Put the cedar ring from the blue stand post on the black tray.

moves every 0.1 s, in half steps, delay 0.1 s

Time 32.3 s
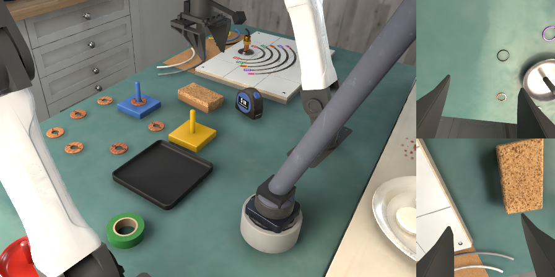C536 R508604480501600498433499426075 L409605370501600500433501426075

hold
R491500495502498501500
R476502485502494504500
R452504470505488507500
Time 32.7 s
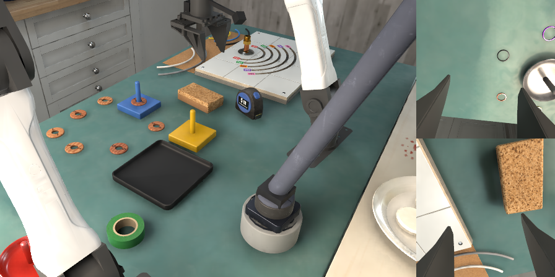C536 R507604480501600498434499425075 L409605370501600500433501426075

R426504454508480512500
R408504442510472516500
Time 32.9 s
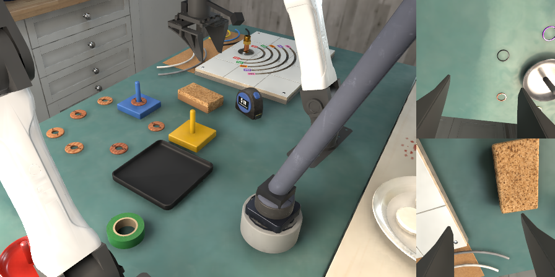C536 R503605477499600500437499423075 L409605370501600500433501426075

R402506437510468519500
R400506438512466520500
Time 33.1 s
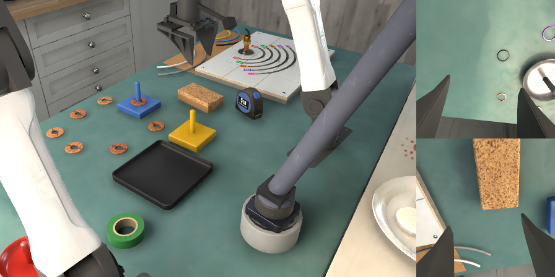C536 R495605472494600502444499417075 L409605370501600500433501426075

R401506444511466522500
R401506444512466520500
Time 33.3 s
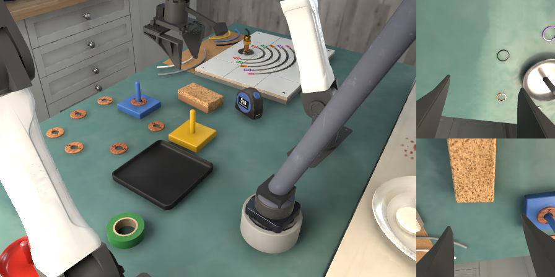C536 R489605468489599504450498413075 L409605370501600500433501426075

R398506442510468519500
R405506445510472516500
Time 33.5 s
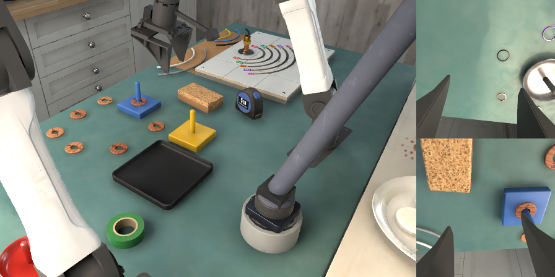C536 R482606463482598506459498409075 L409605370501600500433501426075

R422506456508480512500
R448504472505488507500
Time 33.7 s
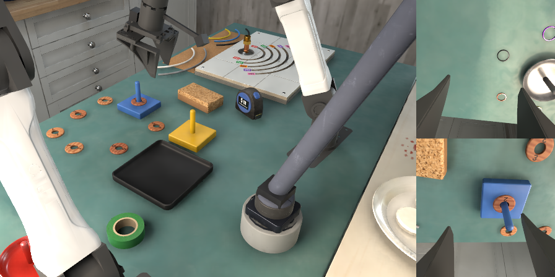C536 R472606457476597507469499405075 L409605370501600500433501426075

R470504486
hold
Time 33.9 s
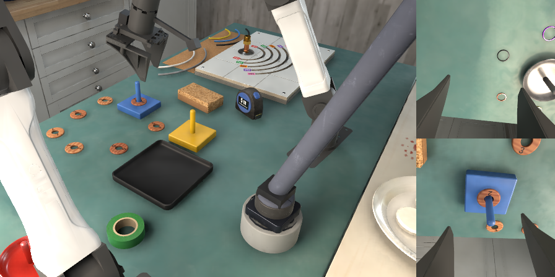C536 R468606455474596507472499404075 L409605370501600500433501426075

hold
R489506504502500501495
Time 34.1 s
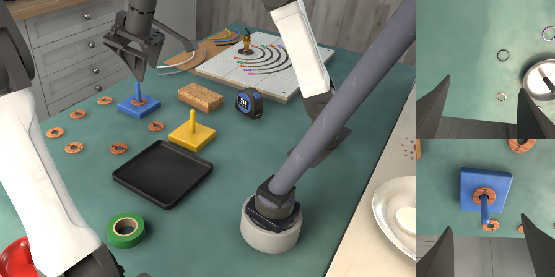C536 R468606454474596507472499404075 L409605370501600500433501426075

R482520509500500500500
R473536511500500497485
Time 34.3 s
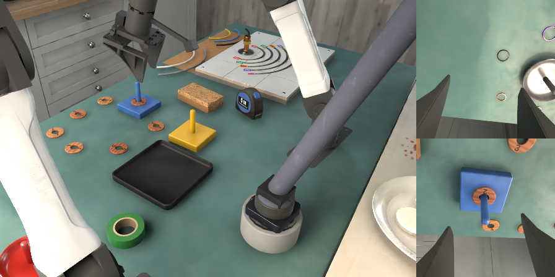C536 R468607455474596507472499404070 L409605370501600500433501426075

R467558514498500493500
R466574516496500492497
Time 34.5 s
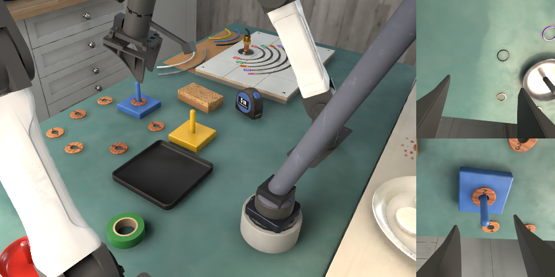C536 R467609455475597507472499404058 L409605370501600500433501426075

R472580515497500495500
R480578512497500497500
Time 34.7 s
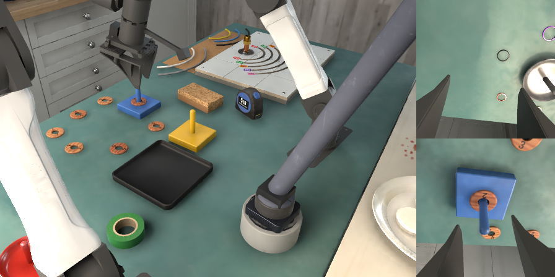C536 R464616456479598505472499404055 L409605370501600500433501426075

R486566507498500499500
R495558503
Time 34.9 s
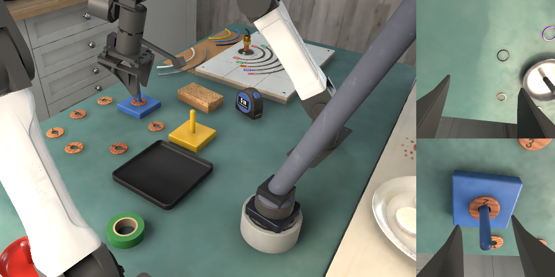C536 R462621457478597505472499404055 L409605370501600500433501426075

R502556501
R504552501
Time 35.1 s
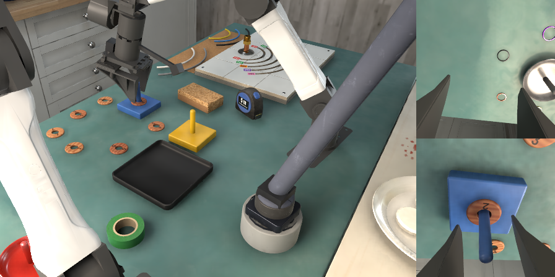C536 R461624457478597505472499404055 L409605370501600500433501426075

R506540499
hold
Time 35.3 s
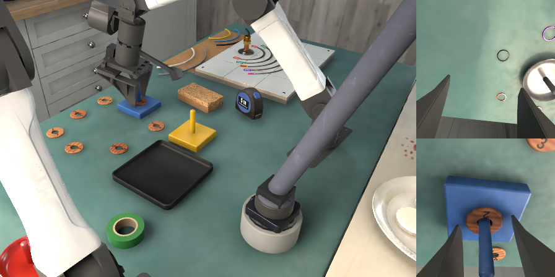C536 R461627457478597505472499404055 L409605370501600500433501426075

hold
R506530502498500496475
hold
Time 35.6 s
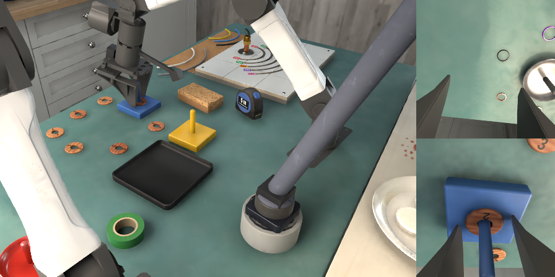C536 R461627457478597505472498404055 L409605370501600500433501426075

hold
hold
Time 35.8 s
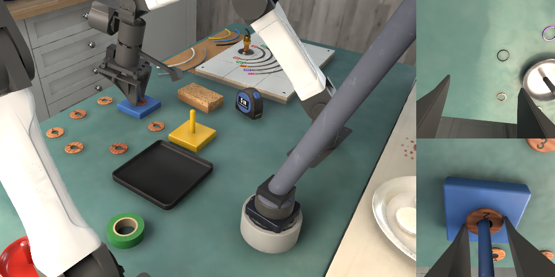C536 R461627457478597505472498404039 L409605370501600500433501426075

R506520502
R505504504
R502480504
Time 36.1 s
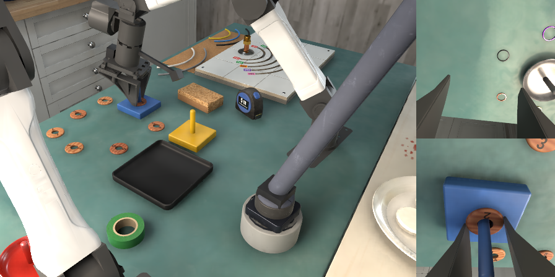C536 R461627457478597505472498404039 L409605370501600500433501426075

R502450504
R498424506
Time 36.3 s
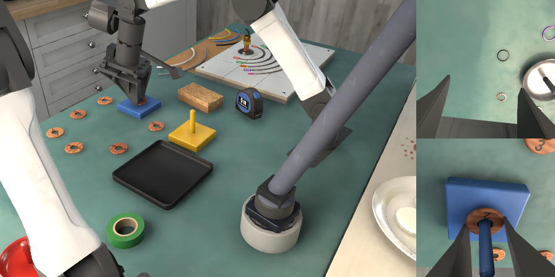C536 R461623457480598504472498404039 L409605370501600500433501426075

R498414506
R500422503
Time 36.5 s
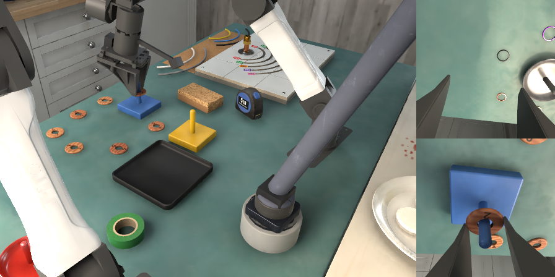C536 R461618457479598504472498404039 L409605370501600500433501426075

R502438501
R503460503
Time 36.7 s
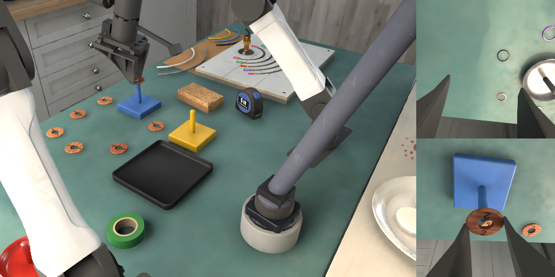C536 R461610457478598504472498404039 L409605370501600500433501426075

hold
hold
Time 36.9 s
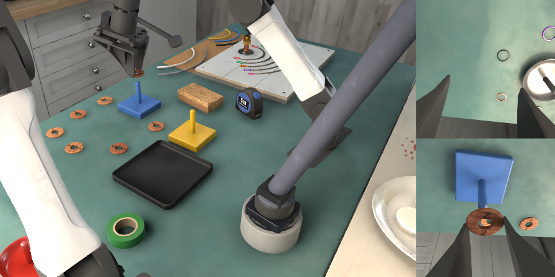C536 R461606457479598504472498404039 L409605370501600500433501426075

R500502503
hold
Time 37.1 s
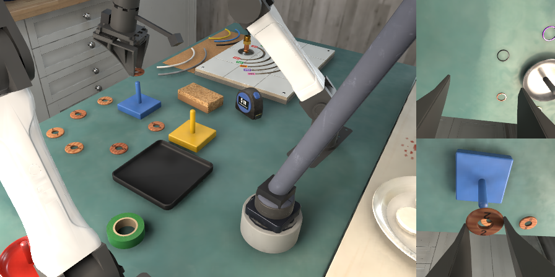C536 R461606457479598504472498404039 L409605370501600500433501426075

hold
R505504481500496500500
R513506456498492499500
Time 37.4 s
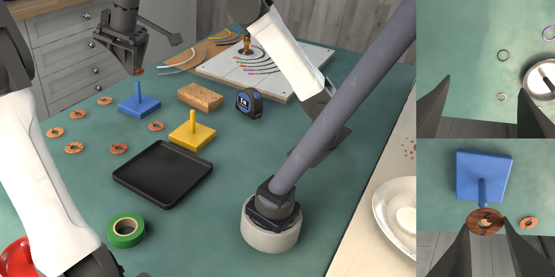C536 R461606457479598504472498404039 L409605370501600500433501426075

R527504424500484497500
R531496393500474500500
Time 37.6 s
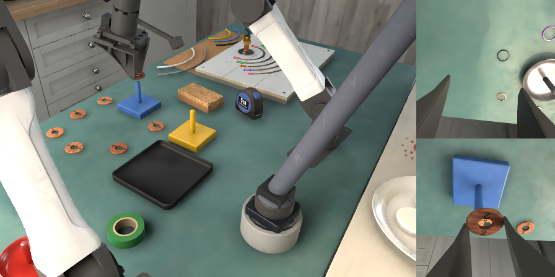C536 R463608452481598503476498403039 L409605370501600500433501426075

R533488372502466504500
R536490366502462504500
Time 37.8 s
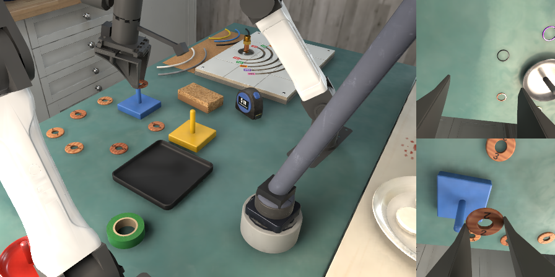C536 R465608441481598501485498401039 L409605370501600500433501426075

R538498366502458504500
R541510365502456501500
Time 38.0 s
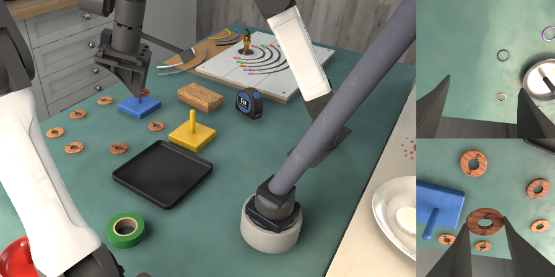C536 R468608429479598499497498400039 L409605370501600500433501426075

R546520366502456501500
R547528368502458501500
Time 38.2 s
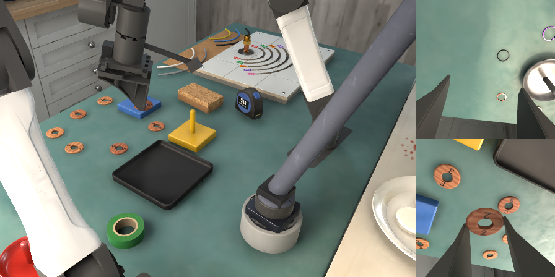C536 R471609420480598497507498400039 L409605370501600500433501426075

R545542376502462501500
R542556387500466503500
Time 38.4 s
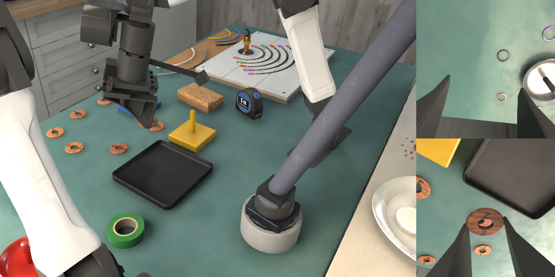C536 R475612409481598494519498402039 L409605370501600500433501426075

R534572414500476503500
R526578444500486503500
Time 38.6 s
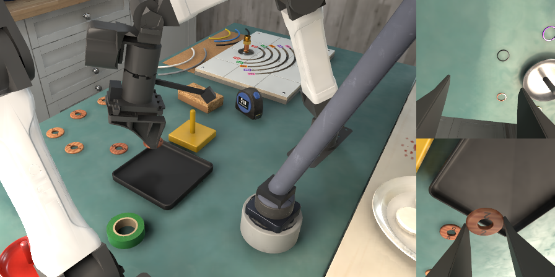C536 R479620398482598492530498405039 L409605370501600500433501426075

R515566469
R507552485
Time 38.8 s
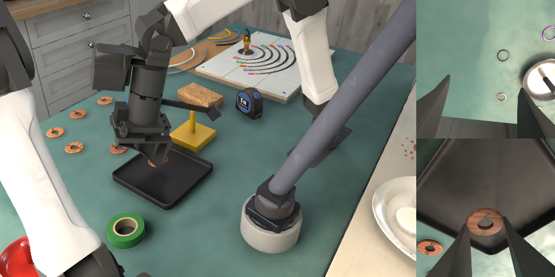C536 R481626395481598491532498405039 L409605370501600500433501426075

R504546495
R506544502
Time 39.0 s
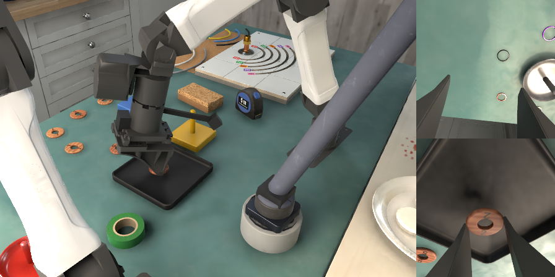C536 R480628394479597490533498406039 L409605370501600500433501426075

R509536502
hold
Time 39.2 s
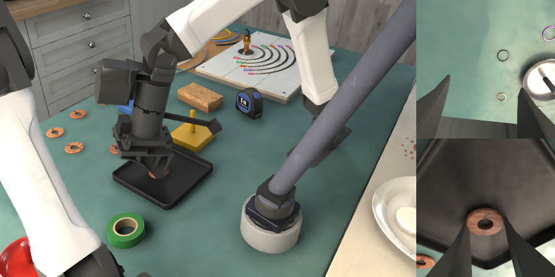C536 R481630394479597490533498406039 L409605370501600500433501426075

R507524504
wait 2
R507514504
R507508504503500497510
R507506504503500497508
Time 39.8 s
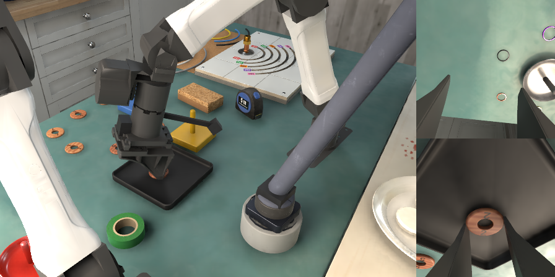C536 R481630394479597490533498406047 L409605370501600500433501426075

hold
hold
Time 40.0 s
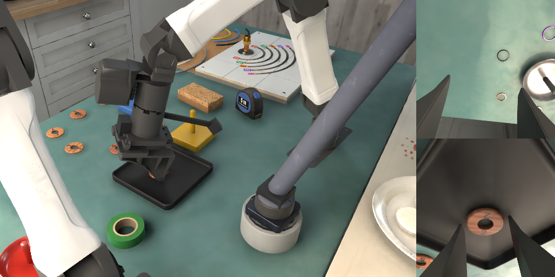C536 R481630394479597490533498406047 L409605370501600500433501426075

R506504502
R510490503
R513470506503500497510
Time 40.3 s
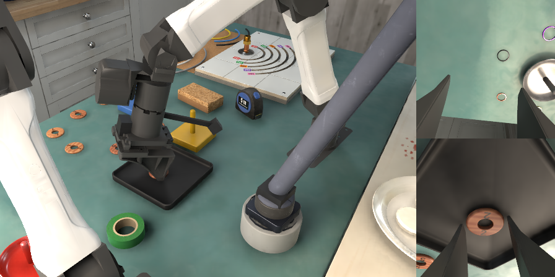C536 R481630394479597490533498406047 L409605370501600500433501426075

R518440507
R515410504502500501519
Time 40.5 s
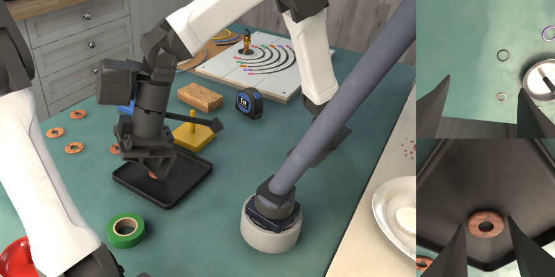C536 R482629394481598491533498406056 L409605370501600500433501426075

R512394505
R512398502
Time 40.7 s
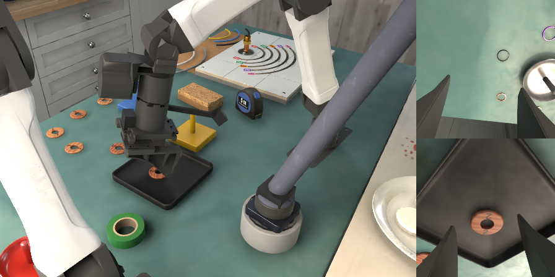C536 R484622395483598492533498406075 L409605370501600500433501426075

R512418502
R512438502
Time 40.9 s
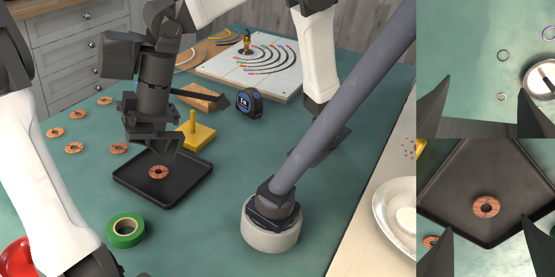C536 R485614395482598492533498406075 L409605370501600500433501426075

R507460501
hold
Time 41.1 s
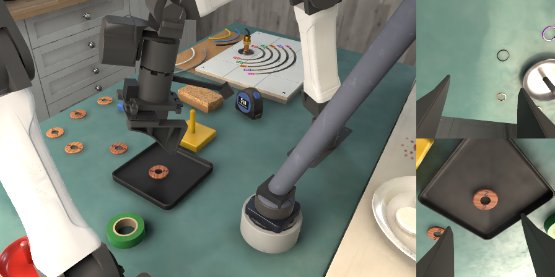C536 R486610396482598492533498406075 L409605370501600500433501426075

hold
hold
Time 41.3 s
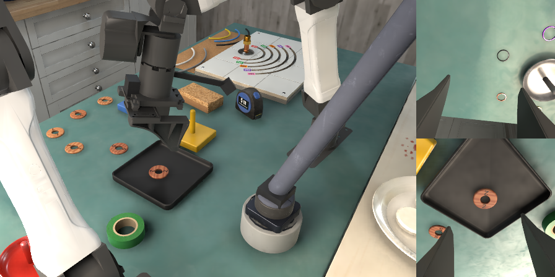C536 R487610396483598492533498406075 L409605370501600500433501426075

hold
hold
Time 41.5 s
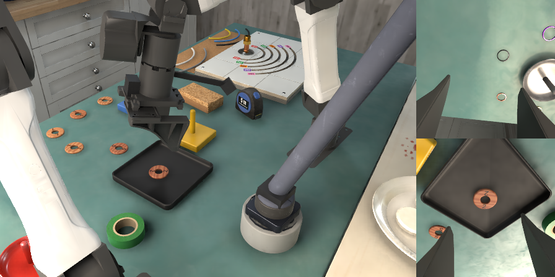C536 R487610396483598492533498406075 L409605370501600500433501426075

hold
hold
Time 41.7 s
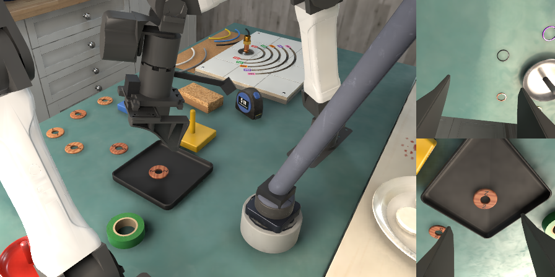C536 R487610396483598492533498406075 L409605370501600500433501426075

hold
hold
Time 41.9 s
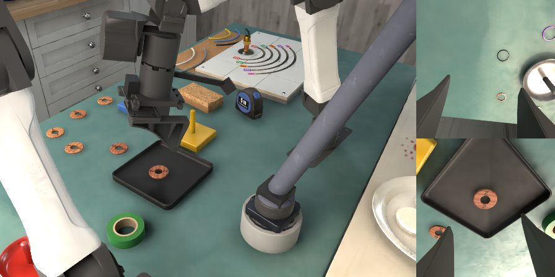C536 R487610396483598492533498406075 L409605370501600500433501426075

done
